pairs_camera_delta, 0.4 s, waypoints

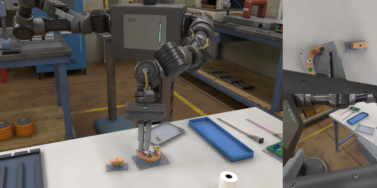R -271 -316 1179, 89 46 -1, -15 26 -95, 110. L 7 148 795, -6 98 -16, -99 -3 17, 5. Camera 480, 0 -93 -37

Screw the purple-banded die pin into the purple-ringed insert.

R: position x=+0 y=+0 z=+0 | L: position x=+1 y=+0 z=+0 rotation rx=-3.0 ry=+51.2 rz=-8.8 grip=+1
